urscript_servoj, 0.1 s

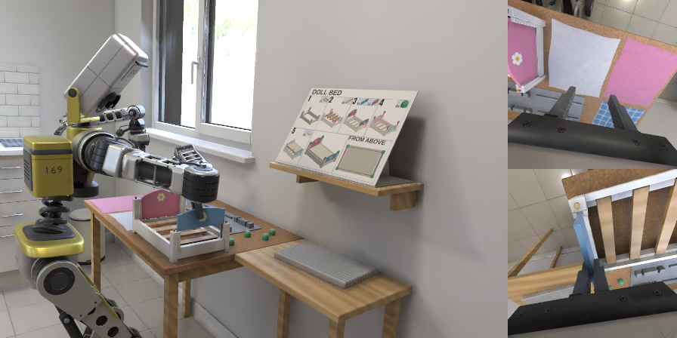R joints 74 65 -74 140 -108 92 -107, 340 -214 149, 26 0 -97, 0 100 0, 7. L joints 110 79 -91 124 -80 99 -133, 348 320 242, 9 0 -100, -1 100 0, 60. Torso joints 362. Base. Camera -316 -1362 547, 60 78 -18, 80 -60 6
servoj([1.2953, 1.1360, -1.2969, 2.4492, -1.8767, 1.5997, -1.8651]) # right
rq_move(239) # right
servoj([1.9178, 1.3745, -1.5956, 2.1626, -1.3991, 1.7319, -2.3290]) # left
rq_move(115) # left
set_torso([0.362])
set_base([0.000, 0.000, 0.0000])

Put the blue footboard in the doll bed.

servoj([1.2817, 1.1350, -1.3065, 2.4513, -1.8967, 1.5915, -1.8604]) # right
rq_move(255) # right
set_base([0.000, 0.000, -0.0001])
